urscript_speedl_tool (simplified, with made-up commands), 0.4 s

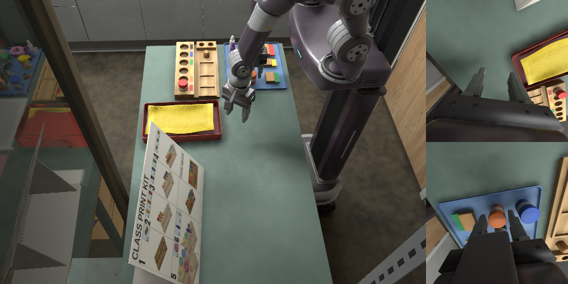R 159 1071 1112, 0 100 -1, -100 0 -4, 48. L 80 950 800, 1 100 0, -84 1 55, 50. Base. Camera 1120, 0 81 58, 100 0 0

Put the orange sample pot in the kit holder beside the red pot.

right: speedl(in_tool([0.000, 0.001, -0.001, 0.00, 0.00, 0.00]), a=5)
right: rq_move(147)
left: speedl(in_tool([0.000, 0.000, 0.000, 0.00, 0.00, 0.00]), a=5)
left: rq_move(118)
set_base([0.000, 0.000, 0.000])
